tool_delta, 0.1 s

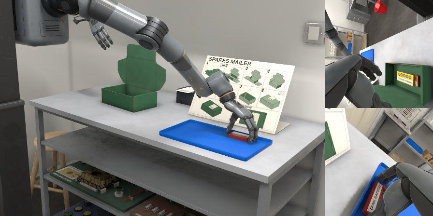R 317 485 1355, 0 100 0, 78 0 -62, 94, tips 17 -9 123, 29 101 125, 6 102 125, -18 102 121. L -282 209 1881, 52 82 24, -19 -16 97, 63, tips 17 -7 123, 27 -86 125, 6 -86 125, -16 -86 121. Base. Camera 1307, 1 28 96, 100 -2 0

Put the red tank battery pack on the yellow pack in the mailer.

R501500501500500500499t500500500i500500500m500500501r500500500 L500500500500500500499t500500500i500500500m500500500r500500500 B500500500
